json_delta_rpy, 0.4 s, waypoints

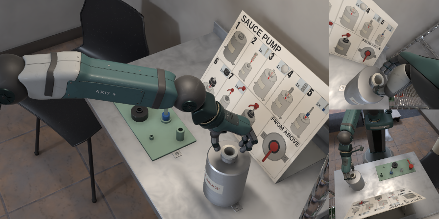R 745 -199 193, 0 0 -100, 95 -30 0, 45, tips 15 17 124, 24 77 125, 7 77 125. Camera 353 -771 1075, 24 62 -74, 94 -35 0

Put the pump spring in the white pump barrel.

{"arm": {"position": {"x": -26.3, "y": 148.7, "z": -18.8}, "rotation": {"roll": -0.1, "pitch": 0.2, "yaw": 11.7}, "grip": 0.46, "thumb": {"thumb_x": 0.0, "thumb_y": 1.0, "thumb_z": 0.0}, "index": {"index_x": -0.2, "index_y": 0.3, "index_z": 0.1}, "middle": {"middle_x": -0.1, "middle_y": 0.0, "middle_z": -0.2}}}
